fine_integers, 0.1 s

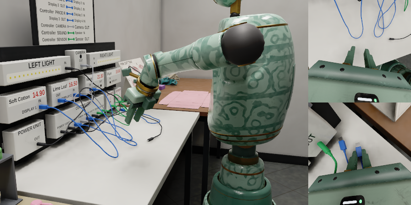R 610 -328 16, 42 -29 -86, -58 -82 -1, 15. L 365 353 158, 44 -25 -86, -49 -87 0, 28. Base. Camera 36 1252 425, 27 -94 -22, -96 -27 0
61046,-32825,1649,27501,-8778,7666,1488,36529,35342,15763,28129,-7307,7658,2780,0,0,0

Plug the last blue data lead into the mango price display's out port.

60989,-32874,3819,27508,-8789,7672,0,36537,35353,15777,28128,-7308,7660,2780,23,4,-3
